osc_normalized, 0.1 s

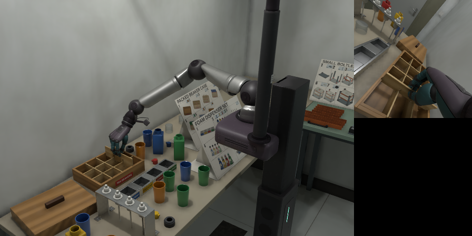R 586 314 97, 4 9 -100, 0 100 9, 0, tips 14 40 124, 24 54 126, 6 54 125, -10 43 56, -21 40 53. Base. Camera -637 1313 1026, 59 -68 -43, -76 -65 0

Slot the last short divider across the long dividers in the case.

[-0.005, 0.004, -0.020, 0.000, 0.000, 0.000, 1.00, 0.000, 0.000, 0.000, 0.000, 0.000, 0.000, 0.000, 0.000, 0.000, 0.000, 0.000, 0.000, 0.000, 0.000, 0.000, 0.000, 0.000, 0.000]
